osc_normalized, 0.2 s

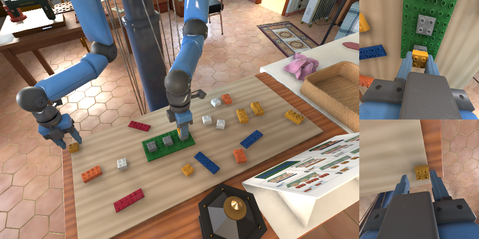R 291 -456 856, 0 0 -100, -5 -100 0, 48. L 441 -55 863, 0 0 -100, -100 5 0, 30. Base. Camera 857 -210 1432, -62 22 -75, 41 91 -7

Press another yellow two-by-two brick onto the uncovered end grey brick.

[-0.010, -0.029, -0.010, 0.010, -0.005, -0.039, -0.03, 0.000, 0.000, 0.000, 0.000, 0.000, 0.000, 1.00, 0.000, 0.000, 0.000]
